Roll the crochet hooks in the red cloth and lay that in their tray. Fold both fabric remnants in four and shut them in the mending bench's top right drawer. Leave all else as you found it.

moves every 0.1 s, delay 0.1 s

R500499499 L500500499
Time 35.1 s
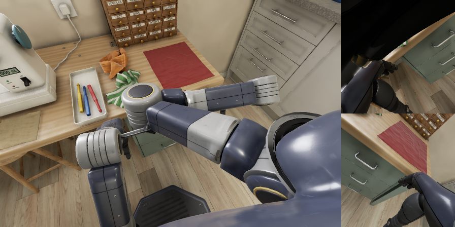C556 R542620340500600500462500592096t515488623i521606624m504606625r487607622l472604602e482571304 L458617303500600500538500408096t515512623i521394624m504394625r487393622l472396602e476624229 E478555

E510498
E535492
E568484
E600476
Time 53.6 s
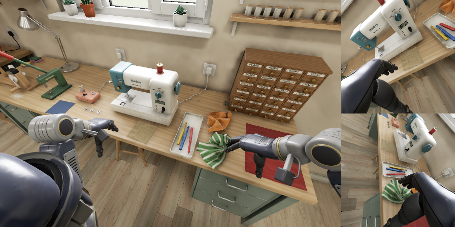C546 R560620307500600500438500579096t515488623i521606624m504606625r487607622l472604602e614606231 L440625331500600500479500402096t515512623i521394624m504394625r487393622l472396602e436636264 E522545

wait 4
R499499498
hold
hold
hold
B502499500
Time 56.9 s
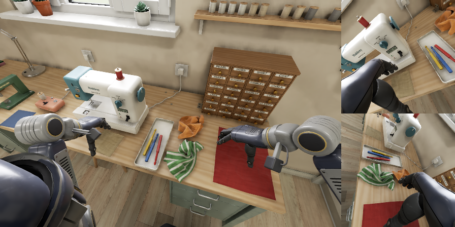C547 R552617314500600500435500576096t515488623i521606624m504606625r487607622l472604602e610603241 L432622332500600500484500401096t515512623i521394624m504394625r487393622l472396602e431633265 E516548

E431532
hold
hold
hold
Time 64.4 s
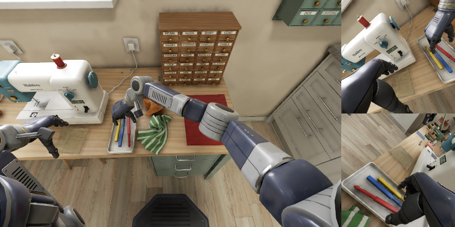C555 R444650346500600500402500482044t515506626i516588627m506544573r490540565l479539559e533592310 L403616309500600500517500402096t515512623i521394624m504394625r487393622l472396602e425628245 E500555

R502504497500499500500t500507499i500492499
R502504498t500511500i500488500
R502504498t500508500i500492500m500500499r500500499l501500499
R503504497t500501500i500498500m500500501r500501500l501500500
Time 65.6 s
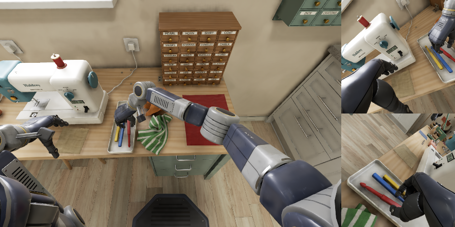C555 R446655344500600500402500481012t515527624i516565625m506543574r490541566l479539560e534594309 L403616309500600500517500402096t515512623i521394624m504394625r487393622l472396602e425628245 E500555

Rt500505499i500496499m500500499r500500499
Rt499497501i499505501m500500501r500500501l500500501
hold
hold
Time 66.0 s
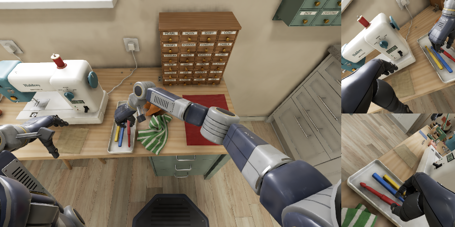C555 R446655344500600500402500481006t515531623i516561624m506544573r490540565l478539559e534594309 L403616309500600500517500402096t515512623i521394624m504394625r487393622l472396602e425628245 E500555

hold
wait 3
R502499499
hold
hold
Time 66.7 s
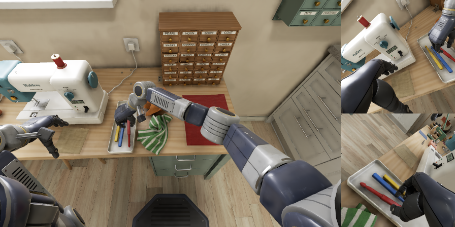C555 R446655344500600500402500481010t515529624i515564625m506544574r490540566l479539559e534594309 L403616309500600500517500402096t515512623i521394624m504394625r487393622l472396602e425628245 E500555

hold
R501500499
R501502499
R500503499
R500503499
R501503499
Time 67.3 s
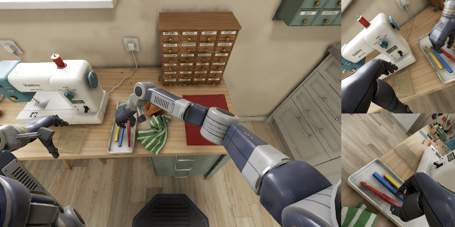C555 R446656344500600500402500481010t515529624i515564625m506544574r490540566l479539560e534595308 L403616309500600500517500402096t515512623i521394624m504394625r487393622l472396602e425628245 E500555

R501504499
R501504499500499500500
R501503499e497497501
R501503499500500500500
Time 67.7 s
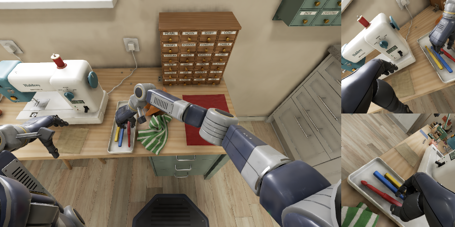C555 R446658344500600500402500481010t515529624i515564625m506544574r490540566l479539559e533595308 L403616309500600500517500402096t515512623i521394624m504394625r487393622l472396602e425628245 E500555

R501504499
R500504498
R501503499
R501503499
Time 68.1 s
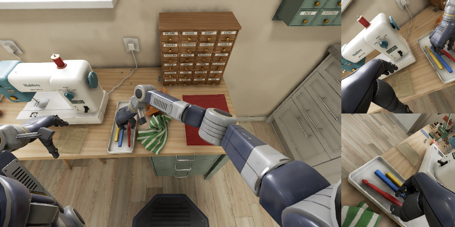C555 R446660344500600500402500481010t515529624i515564625m506544574r490540566l479539560e532595308 L403616309500600500517500402096t515512623i521394624m504394625r487393622l472396602e425628245 E500555

R501503499
R501503499
R501504499
R501504499
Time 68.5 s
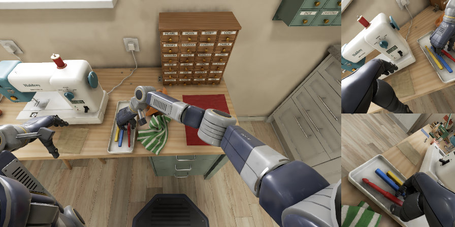C555 R446662344500600500402500481010t515529624i515564625m506544574r490540566l479539560e532595307 L403616309500600500517500402096t515512623i521394624m504394625r487393622l472396602e425628245 E500555

R501504499
R501504499
R501499499
R502499499i499502500
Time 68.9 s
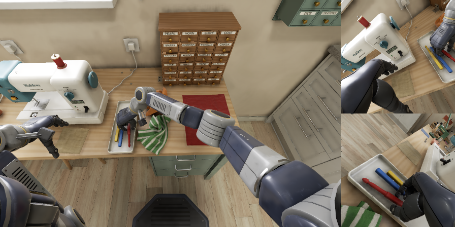C555 R446663344500600500402500481010t515528624i515563625m506544574r490540566l479539560e530595307 L403616309500600500517500402096t515512623i521394624m504394625r487393622l472396602e425628245 E500555

hold
Ri500501500
hold
hold
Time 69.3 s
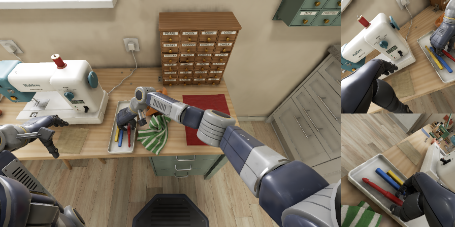C555 R446662344500600500402500481010t515529624i515564625m506544574r490540566l479539560e531595307 L403616309500600500517500402096t515512623i521394624m504394625r487393622l472396602e425628245 E500555

Rt500505500i500496500
hold
R500499499t500505500i500496500
Rt500504500i500495500
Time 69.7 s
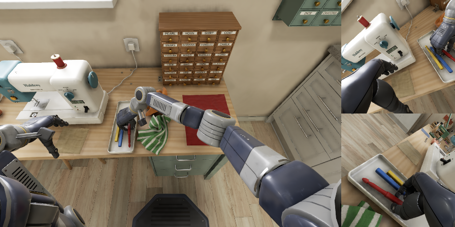C555 R446662344500600500402500481005t515533624i515562625m506543574r490540566l479539560e531595307 L403616309500600500517500402096t515512623i521394624m504394625r487393622l472396602e425628245 E500555

Rt500504500
Rt500503499i500497499
Rt501508497i501492497m500500498r500500498l500500498
Rt501513495i502487495m500500497r500500497
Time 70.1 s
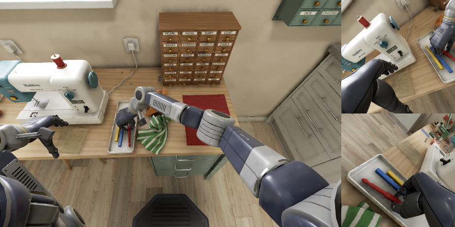C555 R446662344500600500402500481003t515534625i516560626m506544574r490540566l479539559e531595307 L403616309500600500517500402096t515512623i521394624m504394625r487393622l472396602e425628245 E500555

Rt501514495m500500497l501500497
Ri502487495m500500497r500500497
Rt502513496m500500497r500500497l501501498
Rm500500497l500500498
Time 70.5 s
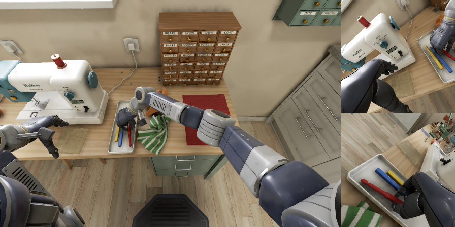C555 R446662344500600500402500481001t515535624i516559625m506544570r491540562l479539556e531595307 L403616309500600500517500402096t515512623i521394624m504394625r487393622l472396602e425628245 E500555

Rm500500497r499500497l500500498
hold
Rm500500497r500501497l500501498
hold
Rm500500497r500501498l500501498
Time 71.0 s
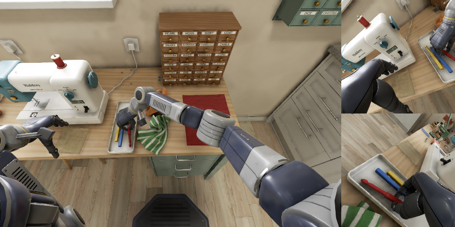C555 R446662344500600500402500481002t515535624i516559625m507544566r490541558l479540553e531595307 L403616309500600500517500402096t515512623i521394624m504394625r487393622l472396602e425628245 E500555

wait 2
Rm500501498r500501499l500501499
R501497499
R500495499
R500493499r499501499
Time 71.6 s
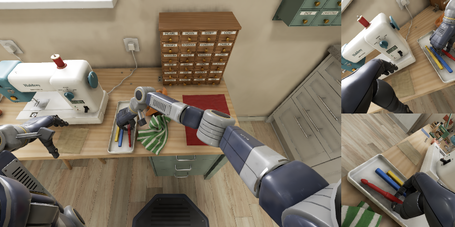C555 R446662344500600500402500481002t515535624i516559625m507545563r490542556l478542551e531595307 L403616309500600500517500402096t515512623i521394624m504394625r487393622l472396602e425628245 E500555

R500490499
R501487499
R501485499
R502483499
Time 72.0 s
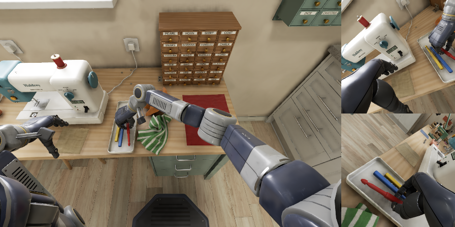C555 R445658344500600500402500481002t515535624i516559625m507545562r490543556l478542551e532594308 L403616309500600500517500402096t515512623i521394624m504394625r487393622l472396602e425628245 E500555

R504480499
R505477499
R506476500
R506476500
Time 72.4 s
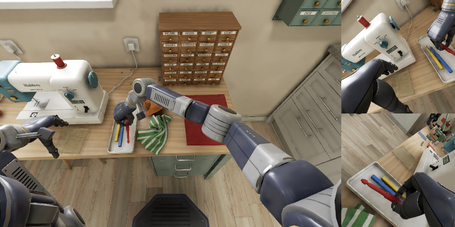C555 R446650344500600500402500481002t515535624i516559625m507545562r490543556l478542551e535593310 L403616309500600500517500402096t515512623i521394624m504394625r487393622l472396602e425628245 E500555

R505481500
R504487499e504493505
R503493499
hold
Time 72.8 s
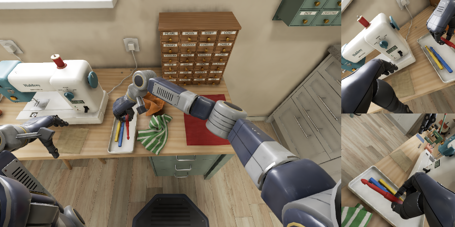C555 R448642344500600500402500481002t515535624i516559625m507545562r490543556l478542551e538590312 L403616309500600500517500402096t515512623i521394624m504394625r487393622l472396602e425628245 E500555

R501499499
hold
hold
R506498499500502500500
R512496499500505500500
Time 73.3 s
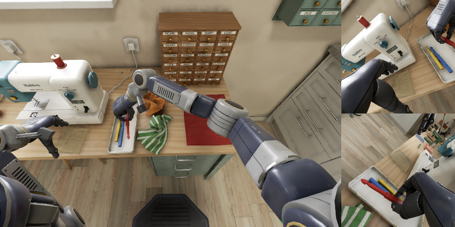C555 R449641344500600500402500481002t515535624i516559625m507545562r490543556l478542551e539590312 L403616309500600500517500402096t515512623i521394624m504394625r487393622l472396602e425628245 E500555

R520494500500508500500
R525492500500510500500
R530492501500513500500
R533492501500515500500
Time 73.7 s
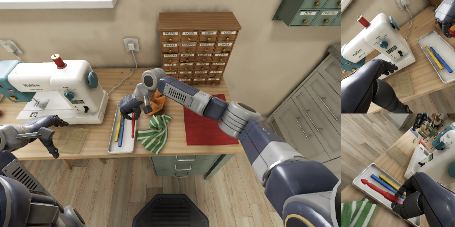C555 R457639345500600500400500494002t515535624i516559625m507545562r490543556l478542551e548593312 L403616309500600500517500402096t515512623i521394624m504394625r487393622l472396602e425628245 E500555

R534492501500515500500e535506493
R534492501500515500500
R533494501500515500500
R533495501500515500500
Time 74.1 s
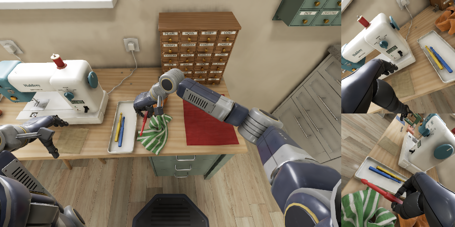C555 R472636346500600500402500517002t515535624i516559625m507545562r490543556l478542551e564596308 L403616309500600500517500402096t515512623i521394624m504394625r487393622l472396602e425628245 E500555

R533496502500515500500
R532497502500515499500
R532497501500514499500e522505486
R532497502500514500500e521505485
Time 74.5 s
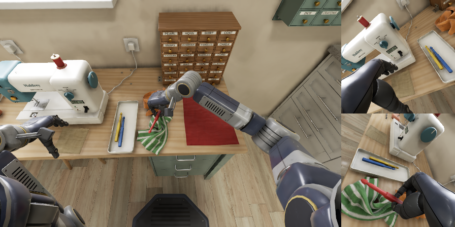C555 R486634347500600500408500539002t515535624i516559625m507545562r490543556l478542551e575600302 L403616309500600500517500402096t515512623i521394624m504394625r487393622l472396602e425628245 E500555

R531498502500515500500e518506484
R530500502500515500500e516507484
R531500502500515500500
R531501502499515499500
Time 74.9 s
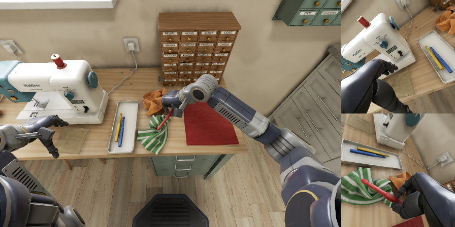C555 R499634348500600500419499559002t515535624i516559625m507545562r490543556l478542551e583603294 L403616309500600500517500402096t515512623i521394624m504394625r487393622l472396602e424628245 E500555

R532502503500515499500
R532504503500515500500
R532505503500515500500
R532506503500515499500
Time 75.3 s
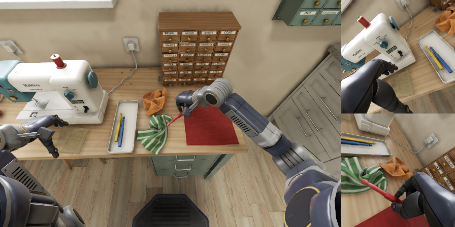C555 R513635350499600500435500576002t515535624i516559625m507545562r490543556l478542551e588607286 L403616309500600500517500402096t515512623i521394624m504394625r487393622l472396602e424628245 E500555

R532507504500515499500e507506482
R531507504500515500500e506506482
R529508504500515500500e503507482
R528509503500515500500e500508483
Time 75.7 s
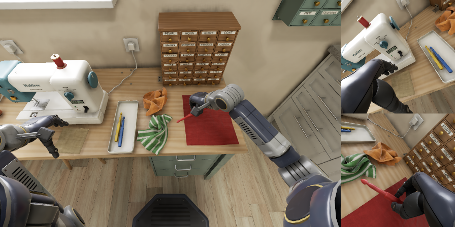C555 R527638352500600500454500589002t515535624i516559625m507545562r490543556l478542551e591611277 L403616309500600500517500402096t515512623i521394624m504394625r487393622l472396602e424628245 E500555

R527510503500515500500e499508485
R525510503500515499500
R522510502500515499500
R520511502500514500500
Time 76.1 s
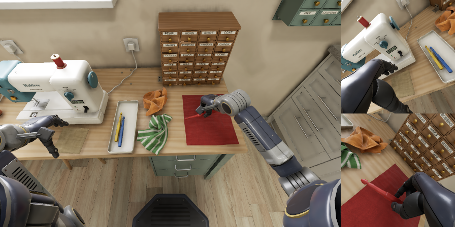C555 R538643354500600500475500597002t515535624i516559625m507545562r490543556l478542551e591614270 L403616309500600500518500402096t515512623i521394624m504394625r487393622l472396602e424628245 E500555

R517512502500512500500
R515512501500509499500
R513515500500506499500
R512517501501504500500
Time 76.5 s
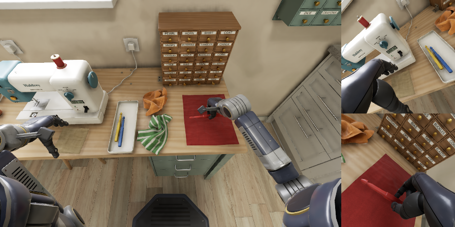C555 R545648355500600500492500600002t515535624i516559625m507545562r490543556l478542551e588618265 L403616309500600500517500402096t515512623i521394624m504394625r487393622l472396602e424628245 E500555

R509517500500503500500
R507515500500502500500
R504512499500502500500e499501496
R503508499
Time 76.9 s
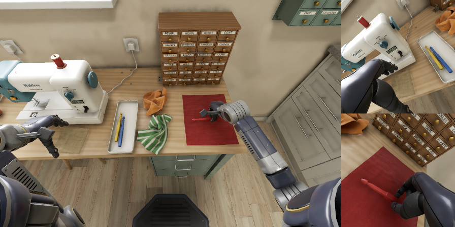C555 R549656355500600500496500600002t515535624i516559625m507545562r490543556l478542551e586620261 L403616309500600500517500402096t515512623i521394624m504394625r487393622l472396602e424628245 E500555

hold
R501501499
hold
hold
hold
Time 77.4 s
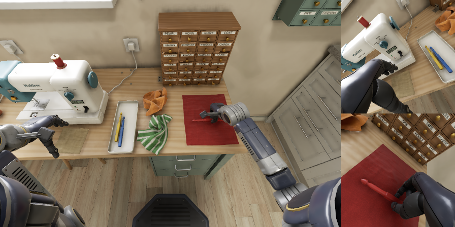C555 R549658355500600500497500600002t515535624i516559625m507545562r490543556l478542551e586620260 L403616309500600500517500402096t515512623i521394624m504394625r487393622l472396602e424628245 E500555

hold
R499499500
Rt503514496i502488496
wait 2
R500500499
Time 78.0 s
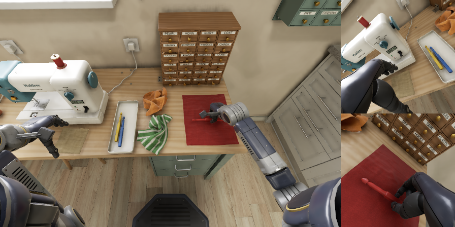C555 R549658355500600500497500600002t516535624i516559625m507545562r490543556l478542551e586620261 L403616309500600500517500402096t515512623i521394624m504394625r487393622l472396602e424628245 E500555

R500502499
R501504499501501500500
R501504499
R500504499
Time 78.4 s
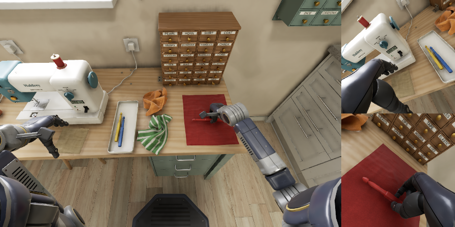C555 R549659355500600500497500600002t516536624i516559625m507545562r490543556l478542551e586621260 L403616309500600500517500402096t515512623i521394624m504394625r487393622l472396602e424628245 E500555

R500504499
R501504499500501500500
R501504499
R501504499
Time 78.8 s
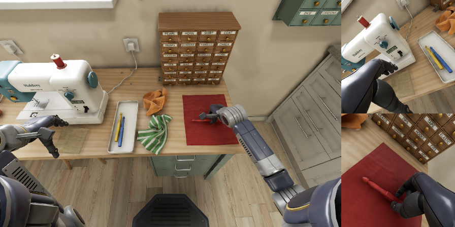C555 R549661355500600500498500600002t516536624i516559625m507545562r490543556l478542551e585621259 L403616309500600500517500402096t515512623i521394624m504394625r487393622l472396602e424628245 E500555

R501504499500501500500
R500504499t501513495i502487495
R500504499
R500504499
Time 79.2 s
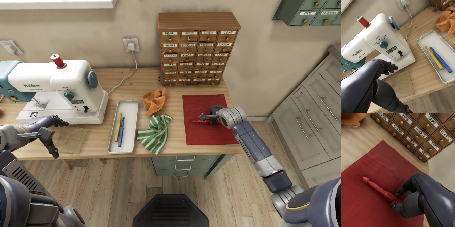C555 R550663355500600500499500600002t516536624i516559625m507545562r490543556l478542551e584622259 L403616309500600500517500402096t515512623i521394624m504394625r487393622l472396602e424628245 E500555

R501504499500501500500
R501503499
R500500499500500500500
hold
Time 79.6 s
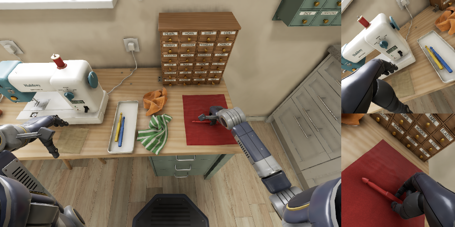C555 R550664355500600501500499600002t516535624i516559625m507545562r490543556l478542551e583622258 L403616309500600500517500402096t515512623i521394624m504394625r487393622l472396602e424628245 E500555

hold
hold
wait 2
R501499499
R501498499t501510497i502490497m500500502r500500501l501499501
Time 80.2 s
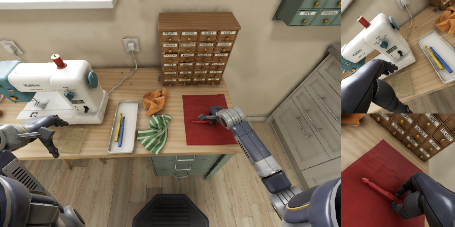C555 R550663355500600500500500600002t516535624i516559625m507545562r490543556l478542551e583622258 L403616309500600500517500402096t515512623i521394624m504394625r487393622l472396602e424628245 E500555

Rt500502499i500498499m500499507r500499504l501498503
Rt499495500i499505500m500497508r500498508l501497506
Rt499493500i499506500m500499508r500499505l500499505
Rt500493501i500506501l500499503
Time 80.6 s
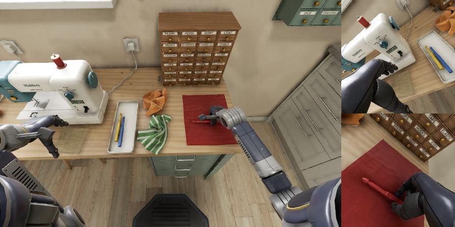C555 R550663355500600500500500600005t515533624i515562625m507543569r490541561l479539556e583622258 L403616309500600500517500402096t515512623i521394624m504394625r487393622l472396602e424628245 E500555

Rt500497501i500503501m499501503r500500502l500500502
Rm499500502
Rr500500502l501500502
Rm500500501r500500502
hold
R500496499
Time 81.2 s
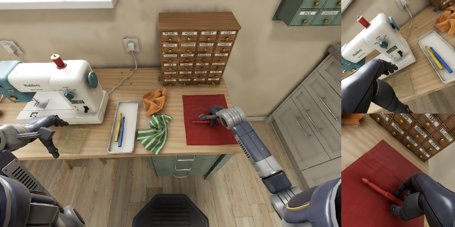C555 R550663355500600500500500600012t515528625i515566626m506543574r490541565l479539559e583622258 L403616309500600500517500402096t515512623i521394624m504394625r487393622l472396602e424628245 E500555

R500492499
R500488499
R500485499
R500482499
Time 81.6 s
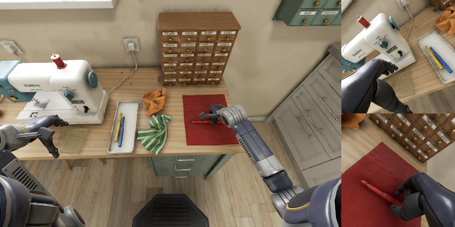C555 R550659355500600500500500600012t515528625i515566626m506543574r490541565l479539559e584622259 L403616309500600500517500402096t515512623i521394624m504394625r487393622l472396602e424628245 E500555

R499480499500499500500
R498482498500497500500
R497483498500494500500
R492483497500490500500
